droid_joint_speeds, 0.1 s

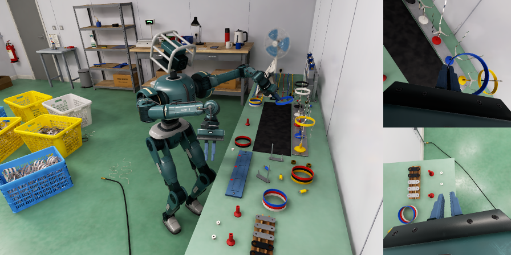R joints 107 30 -97 67 73 -96 83, 630 -286 275, 30 -40 -87, -77 -64 2, 15. L joints 114 72 -101 111 58 -102 110, 471 466 271, 35 58 -74, 93 -27 22, 4. Torso joints 361. Base. Camera 1261 -882 887, -69 55 -47, 65 76 -6

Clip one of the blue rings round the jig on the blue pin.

[0.00, 0.01, 0.00, 0.01, 0.00, 0.00, 0.00, 0.86, -0.18, -0.03, -0.02, -0.48, -0.13, 0.39, -0.27, 1.00, 0.000, 0.000, 0.000, 0.00]
